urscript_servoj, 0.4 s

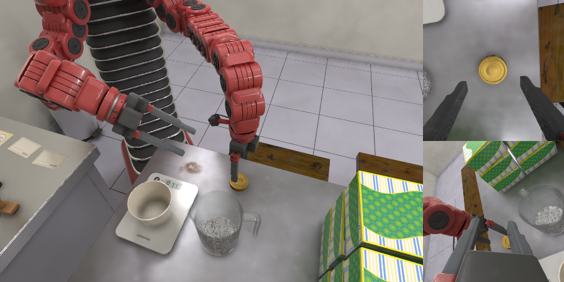R joints 43 25 -29 14 27 -32 16, 741 1 297, 44 72 -54, 32 -68 -66, 40. L joints 19 32 -14 2 3 -34 50, 720 156 87, 0 0 -100, -65 76 0, 77. Torso joints 545. Camera 1099 -82 695, -62 25 -74, 41 91 -4
servoj([0.7568, 0.4371, -0.5098, 0.2500, 0.4769, -0.5570, 0.2758]) # right
rq_move(128) # right
servoj([0.3392, 0.5625, -0.2447, 0.0321, 0.0524, -0.6007, 0.8727]) # left
rq_move(10) # left
set_torso([0.545])

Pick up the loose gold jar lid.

servoj([0.3058, 0.5413, -0.2242, 0.0131, 0.0190, -0.5571, 0.8584]) # left
